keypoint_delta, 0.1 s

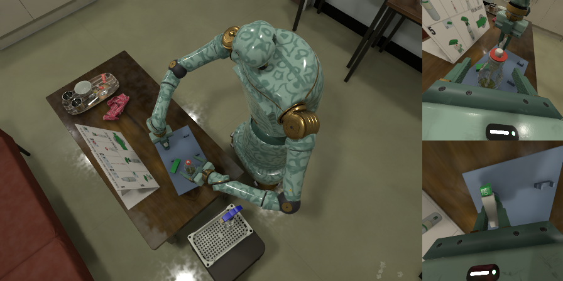R -303 1299 648, 0 100 0, 89 0 46, 19. L -157 1213 480, -74 39 55, 59 0 80, 92. Base. Camera 1866, -4 89 45, 100 4 0

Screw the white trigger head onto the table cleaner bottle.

R500499501516499508482499490 L498529497500485506497485509
